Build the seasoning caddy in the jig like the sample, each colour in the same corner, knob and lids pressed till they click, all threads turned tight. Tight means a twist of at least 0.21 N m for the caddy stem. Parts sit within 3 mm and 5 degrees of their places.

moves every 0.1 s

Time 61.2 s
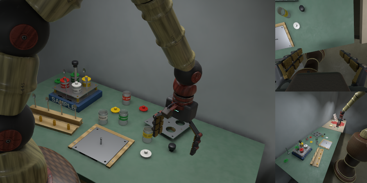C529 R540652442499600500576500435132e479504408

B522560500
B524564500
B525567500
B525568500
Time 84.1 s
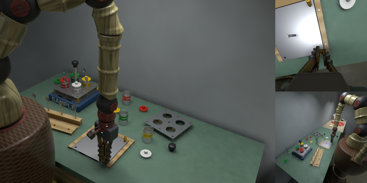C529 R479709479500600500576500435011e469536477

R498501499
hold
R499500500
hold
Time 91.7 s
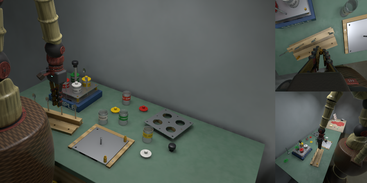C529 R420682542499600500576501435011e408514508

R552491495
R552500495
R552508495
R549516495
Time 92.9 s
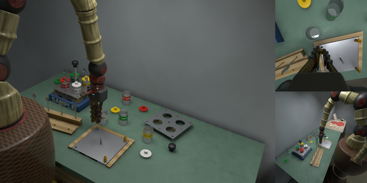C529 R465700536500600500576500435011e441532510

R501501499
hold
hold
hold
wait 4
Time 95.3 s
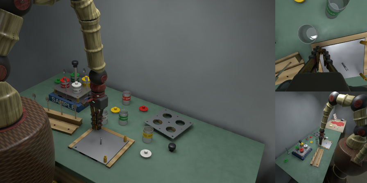C529 R465710535500600500576500435011e445540513

hold
hold
hold
hold
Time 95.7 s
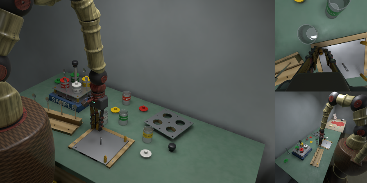C529 R466710535500600500576500435026e445541514

hold
hold
R500493498
R500484499
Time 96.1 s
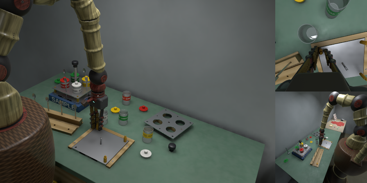C529 R465709535500600500576500435026e445540513

R497473500500500500508
R490466500
R482461501
R474459502500500500500
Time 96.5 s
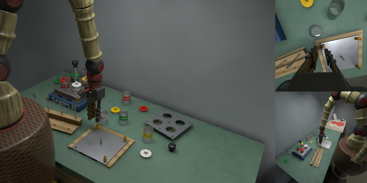C529 R461695536500600500576500435030e438529509

R468459504
R463462504
R459468505
R455475505
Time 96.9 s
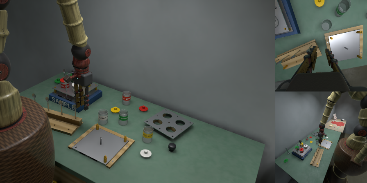C529 R445681539501600500576499435034e424517505

R452483505
R449489505
R447494505
R446498506
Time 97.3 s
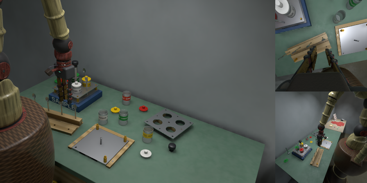C529 R425677543501600500576499435034e410512504

R446501506
R446503506
R446506505
R447510505
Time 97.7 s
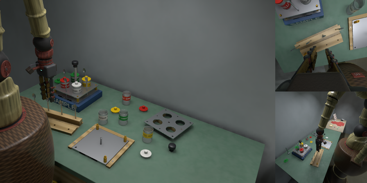C529 R403679547501600499576499435034e398512508

R448514505
R448517505
R452522505
R458527504
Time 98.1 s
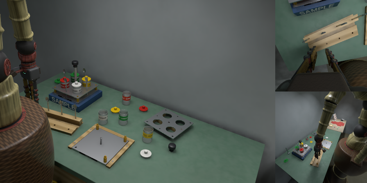C529 R383687550501600499576498435034e386518515

R468529503
R477526502
R486520500
R492514499
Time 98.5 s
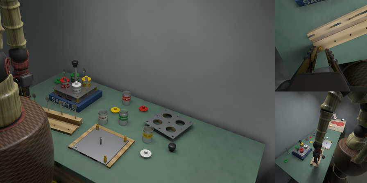C529 R375697552501600499576499435034e378527523

R497508498
hold
R500499499
hold
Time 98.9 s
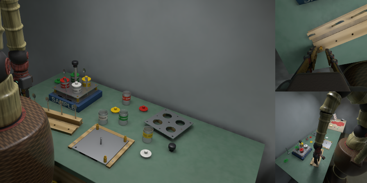C529 R374698552500600500576499435034e378529524

hold
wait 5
R500506499
R500514499
R500519498
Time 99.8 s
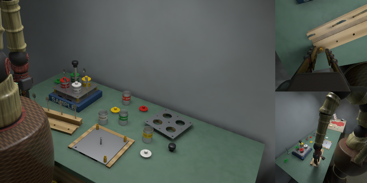C529 R374702552500600500576499435034e377531526

R501517499
R501513498
R501509499501500500466
R500505499
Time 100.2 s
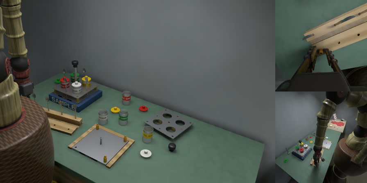C529 R374708552500600500576499435034e377537529

R500503499
hold
hold
hold
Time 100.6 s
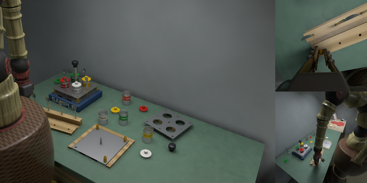C529 R374709552500600500576500435016e377538530

hold
hold
hold
R500490498
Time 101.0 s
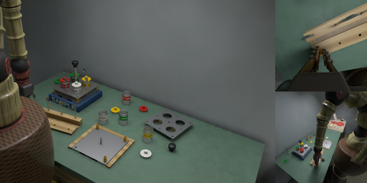C529 R374709552500600500576500435011e377538530

R501481497
R508476494
R516479488
R526482482
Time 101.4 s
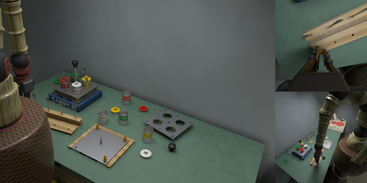C529 R377702550500600500576500435011e380531525

R534486477
R541491473
R545496470
R546498468
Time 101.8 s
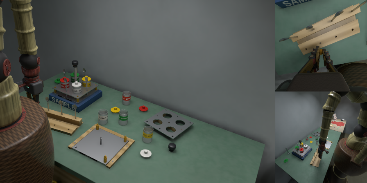C529 R392698539500600501576500435011e391526521

R546498468e538498495
R546497469e539498487
R547497469
R548498468
